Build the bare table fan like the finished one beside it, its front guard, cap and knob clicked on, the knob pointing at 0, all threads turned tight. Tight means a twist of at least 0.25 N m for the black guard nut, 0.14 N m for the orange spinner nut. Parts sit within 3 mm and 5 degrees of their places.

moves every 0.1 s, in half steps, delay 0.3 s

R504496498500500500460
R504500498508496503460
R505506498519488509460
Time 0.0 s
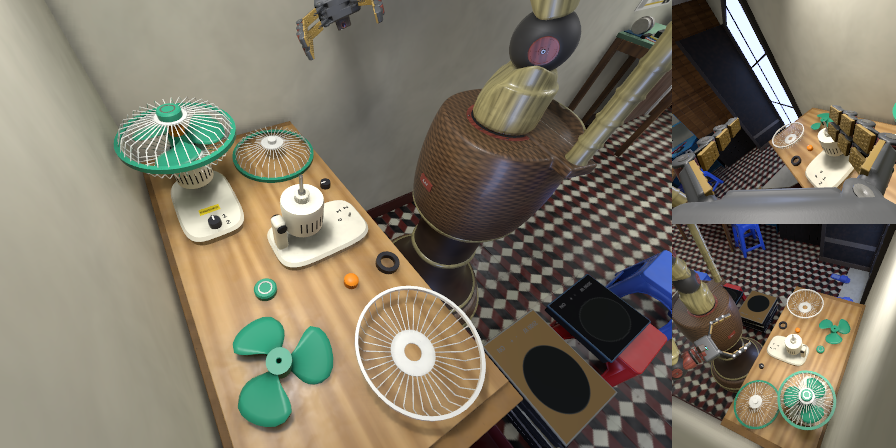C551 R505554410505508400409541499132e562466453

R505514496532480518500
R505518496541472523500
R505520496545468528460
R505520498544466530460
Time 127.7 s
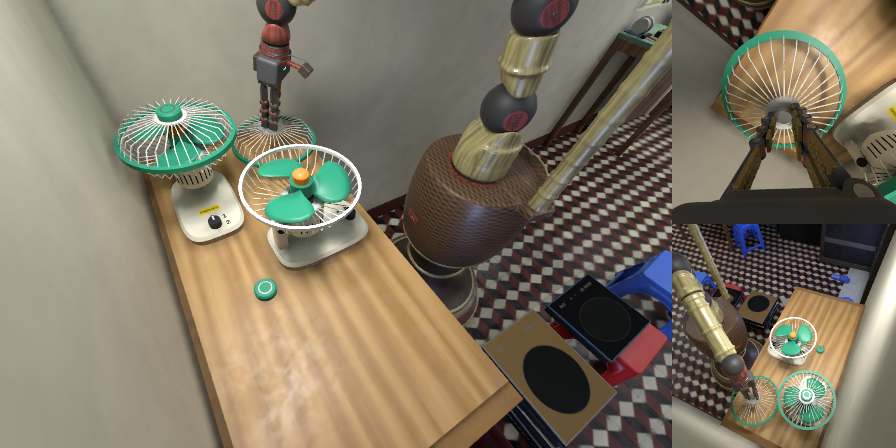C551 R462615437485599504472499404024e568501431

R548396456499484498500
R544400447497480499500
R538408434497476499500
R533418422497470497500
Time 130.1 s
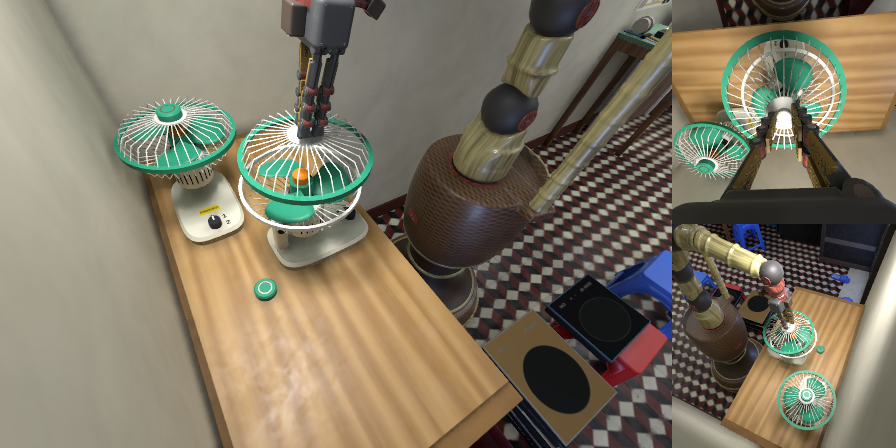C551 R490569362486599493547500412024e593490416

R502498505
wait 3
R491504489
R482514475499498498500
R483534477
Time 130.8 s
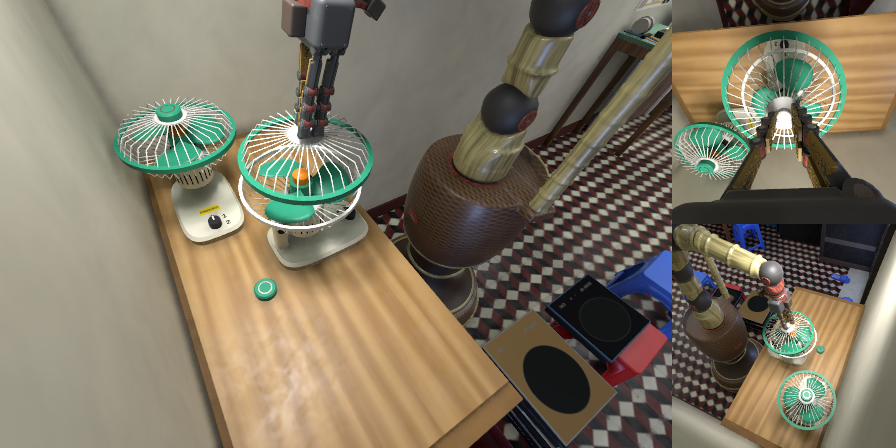C551 R491570362486599493547500412024e593490416

R491546489
R501542502
R504530505
R502520505
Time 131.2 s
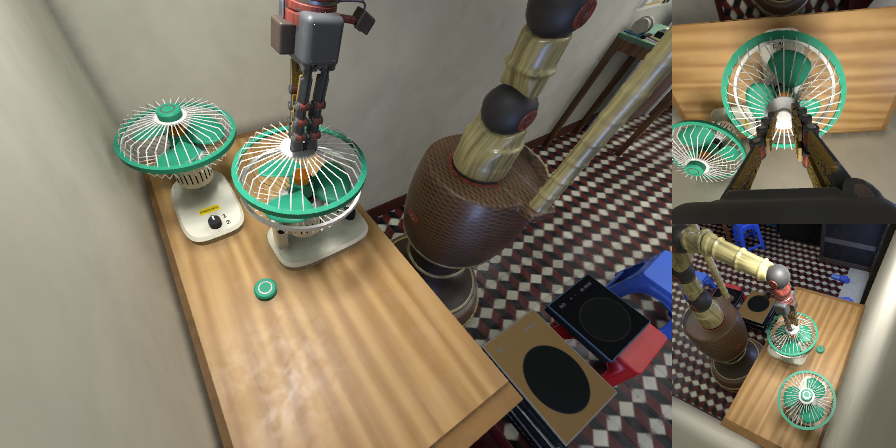C551 R487575358488599493548500412024e588492414

R502518504
R501510502
hold
hold
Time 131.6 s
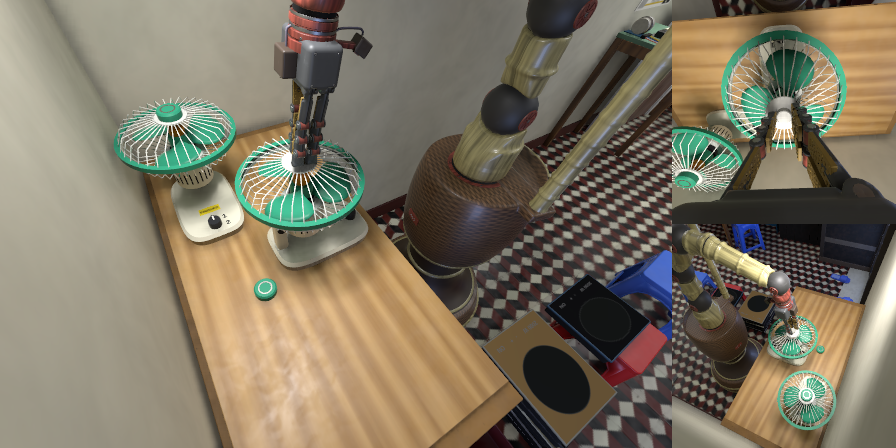C551 R488582358487599492548499412024e587493413

hold
hold
hold
hold
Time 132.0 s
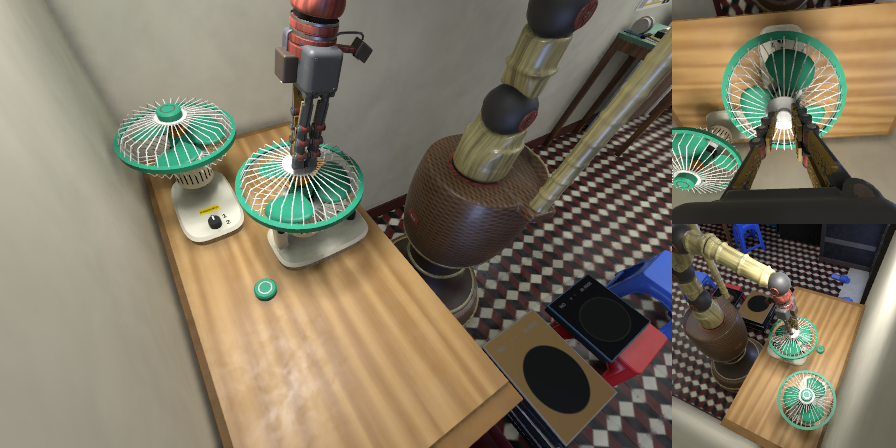C551 R488582358487599493548500412024e587493413

R499508503
R499514503
R499520503
R497526503
R497530503
R497534503
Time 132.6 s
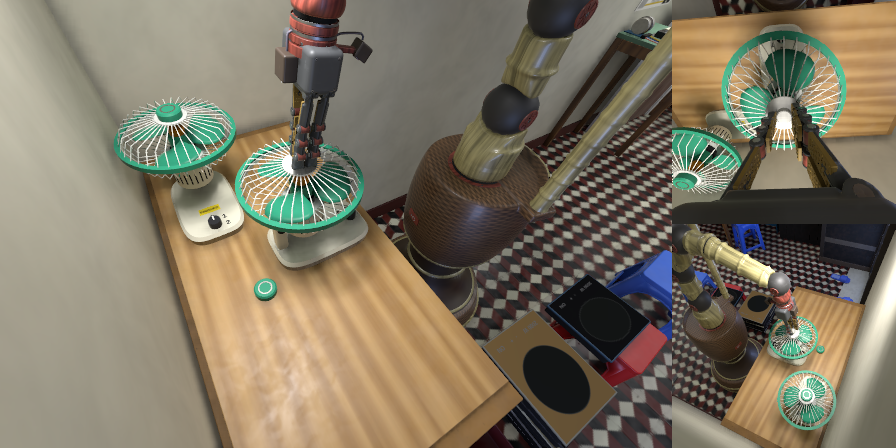C551 R488582358487599493548500412024e587493413

hold
hold
hold
R499520503
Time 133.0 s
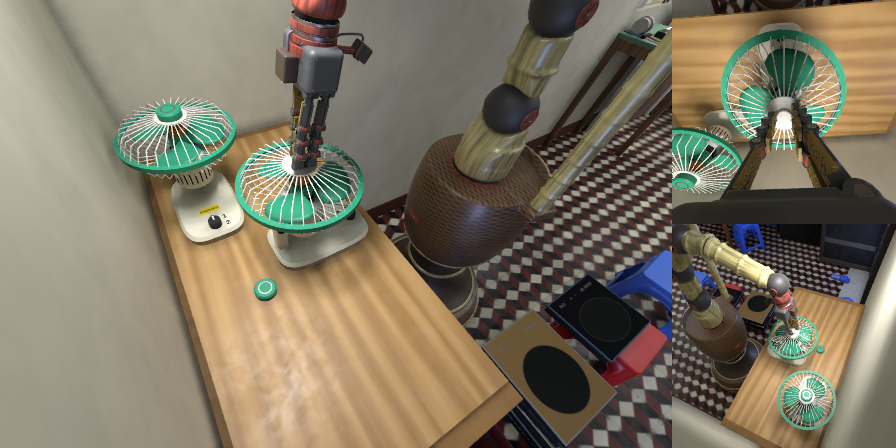C551 R488583358486599492548499412024e586493413

R500510504
R500502504
R500494504
R500492504
R500490504
hold
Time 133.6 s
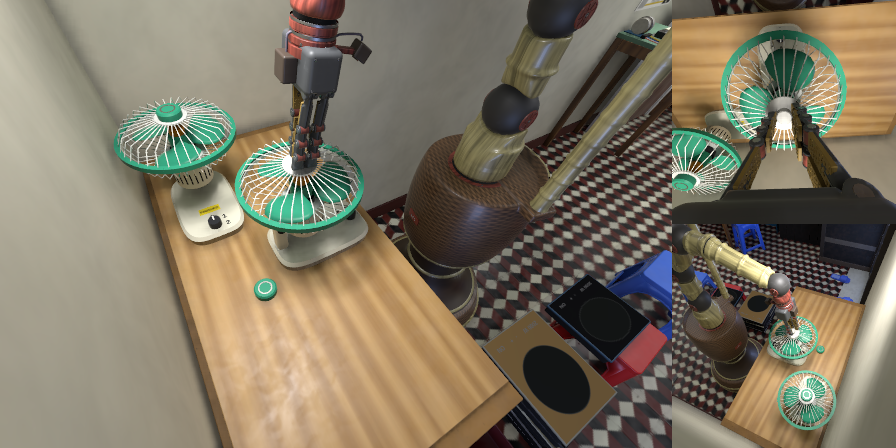C551 R488583358487599492548499412024e586493413

hold
hold
hold
hold
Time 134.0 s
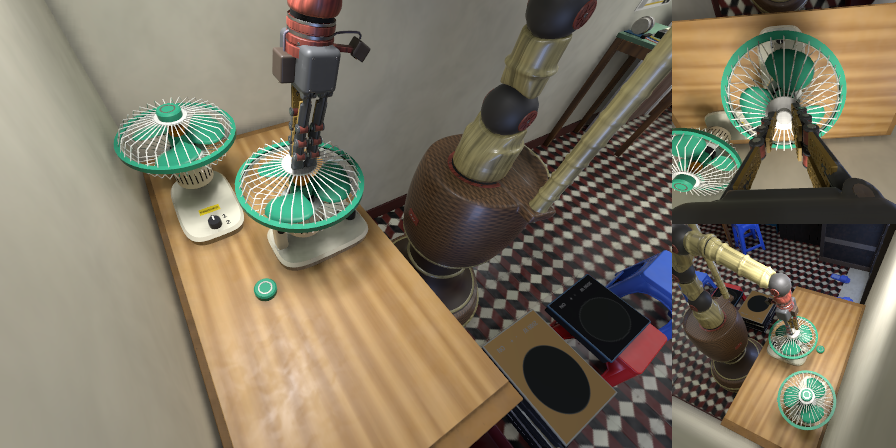C551 R487582358488599492548499412024e586493413

R503478503
R503464503
R502452504
R502458504
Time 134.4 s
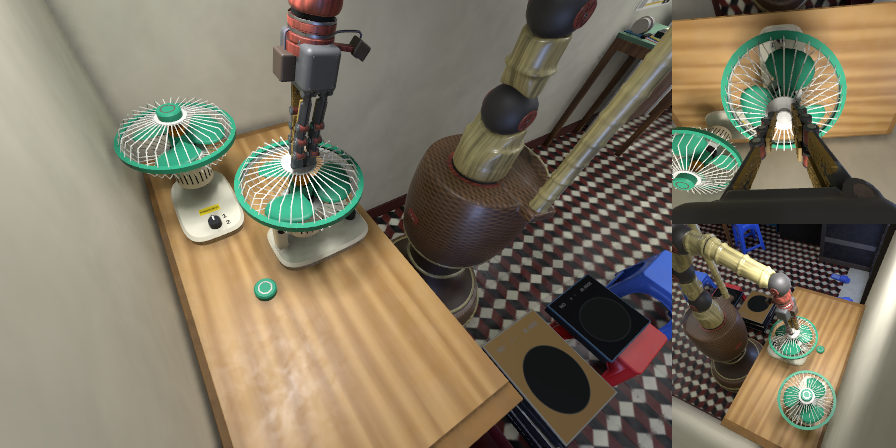C551 R487582358488599492548499412024e587493413

R501470502
R501484502
R501492502
hold
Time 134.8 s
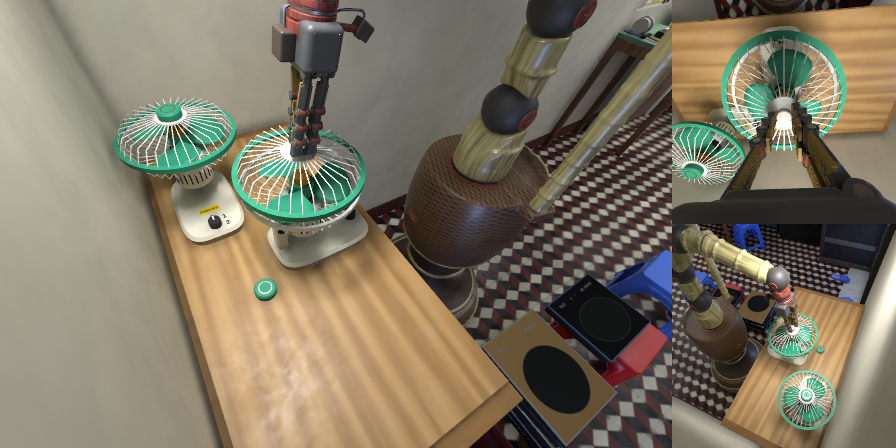C551 R487575358487599492548499412024e588492414

hold
R503516503501502497500
R502534504
R501542502
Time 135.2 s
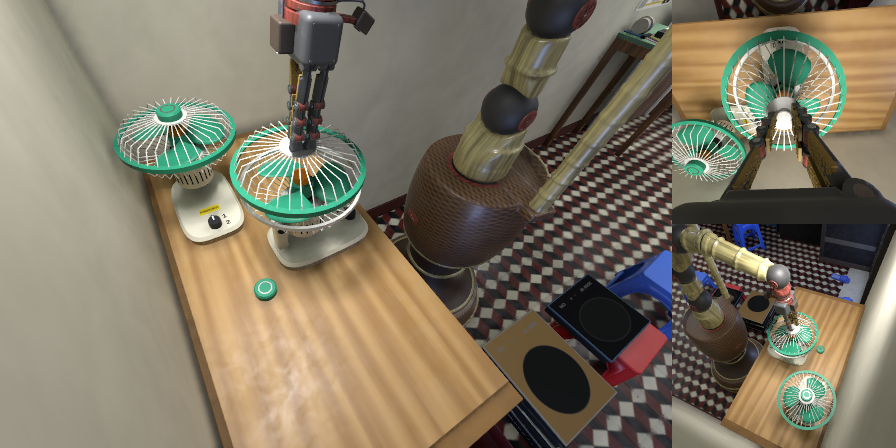C551 R487573358487599493548499412024e588492414

R501530502
R503520503
R503514503
R502508504
